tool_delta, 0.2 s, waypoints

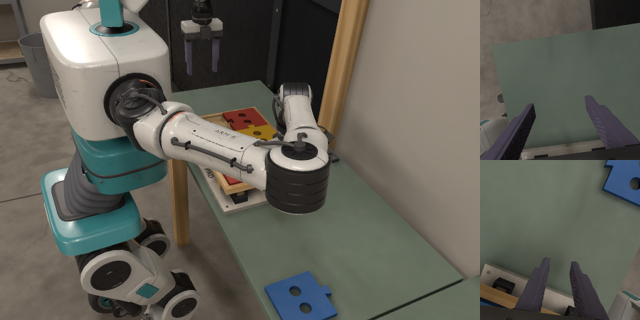R 147 634 701, 6 100 -6, -78 1 -62, 33. L -101 576 1276, 0 100 0, 91 0 40, 80. Base. Camera 707, 3 60 80, 100 -5 0

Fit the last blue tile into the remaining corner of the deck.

R532523510496503536500 L500500500500500500500 B500500500
